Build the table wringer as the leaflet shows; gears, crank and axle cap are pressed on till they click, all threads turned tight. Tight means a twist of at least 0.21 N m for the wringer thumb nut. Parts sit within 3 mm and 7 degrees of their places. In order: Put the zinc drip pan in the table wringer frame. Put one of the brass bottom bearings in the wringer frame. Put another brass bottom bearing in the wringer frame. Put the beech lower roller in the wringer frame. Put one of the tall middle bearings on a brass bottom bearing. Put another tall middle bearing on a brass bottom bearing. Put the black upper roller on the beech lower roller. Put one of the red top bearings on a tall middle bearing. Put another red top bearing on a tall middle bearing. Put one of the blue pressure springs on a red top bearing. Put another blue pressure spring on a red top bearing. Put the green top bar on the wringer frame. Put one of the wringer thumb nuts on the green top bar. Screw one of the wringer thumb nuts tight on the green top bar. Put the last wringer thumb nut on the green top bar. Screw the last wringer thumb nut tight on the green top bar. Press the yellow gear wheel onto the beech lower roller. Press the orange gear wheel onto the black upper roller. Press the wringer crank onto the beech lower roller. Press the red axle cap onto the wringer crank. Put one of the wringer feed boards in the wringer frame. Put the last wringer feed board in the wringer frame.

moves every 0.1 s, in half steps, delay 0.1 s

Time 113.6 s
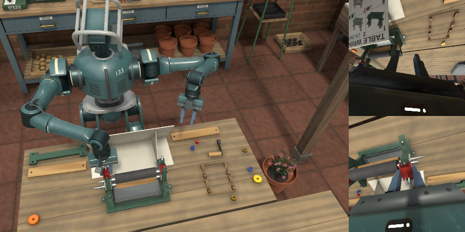C547 R442790434501600497403500475029e371734463 L527768490488591459596500473037e560745578

hold
hold
R500518500
R498536500500500502500
R498542500
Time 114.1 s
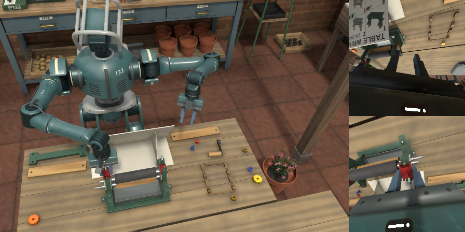C547 R442792434501600497403500475029e371734462 L527768490488591459596500473037e560745578

R500538500
R500530500
R500524500
R500512500
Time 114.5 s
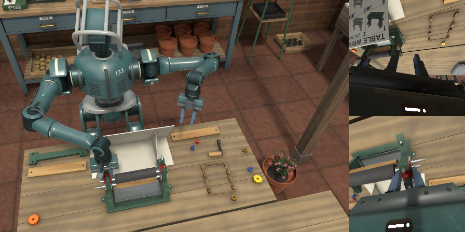C547 R441800434500600497403499475029e371738462 L527768490488591459596500473037e560745578

hold
hold
R500502500500500500510
R500502500500500500508
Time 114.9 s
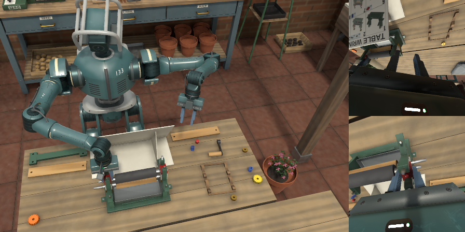C547 R442802434500600497403499475029e371739462 L527768490488591459596500473037e560745578

hold
hold
R500488500 L502510504502496500507
R500468502 L507526509504488500500
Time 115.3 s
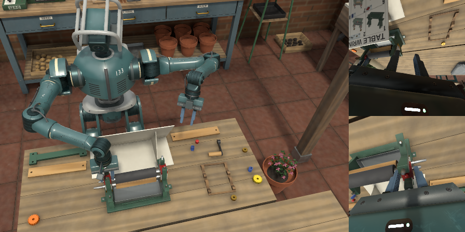C547 R441802434500600497403499475037e371739462 L527768490488591459596500473037e560745578

R498444502 L513550515510476503500
R496428502500498500500 L518572524516464504500
R484424504498496498500 L521592530520456506500
R463430509494492497500 L525602533520452506500
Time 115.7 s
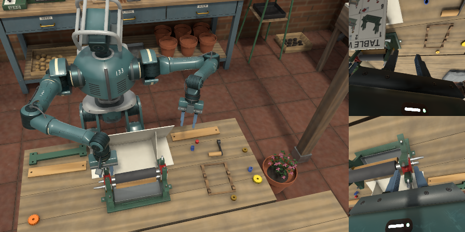C547 R441792434500600497403499474037e370734463 L529778493493593464599503489044e560747580

R434444518490486495500 L525608537522448504500
R405460523487482493500 L523608536522446504500
R385472525485478491500 L523608536522446506500
R379478527485476491500 L523608536522448506500
